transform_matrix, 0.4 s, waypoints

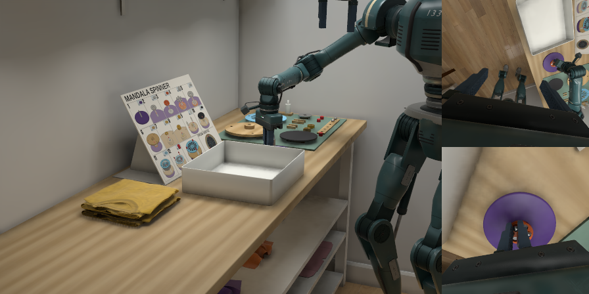R 499 -277 40, 0 0 -100, -12 -99 0, 12. L 507 51 478, 0 0 -100, 0 -100 0, 110. Base. Camera 1766 1499 668, -50 -82 -28, -86 52 0
right matrix: 0.993 -0.118 -0.001 0.499 -0.118 -0.993 -0.003 -0.277 -0.001 0.003 -1.000 0.040; gripper: 0.012
left matrix: 1.000 0.000 0.001 0.507 0.000 -1.000 -0.001 0.051 0.001 0.001 -1.000 0.478; gripper: 0.110
base: 0.000 0.000 0.000

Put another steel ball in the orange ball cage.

right matrix: 0.993 -0.118 -0.001 0.499 -0.118 -0.993 -0.003 -0.277 -0.001 0.003 -1.000 0.038; gripper: 0.027
left matrix: 1.000 0.000 0.001 0.506 0.000 -1.000 0.000 0.051 0.001 0.000 -1.000 0.478
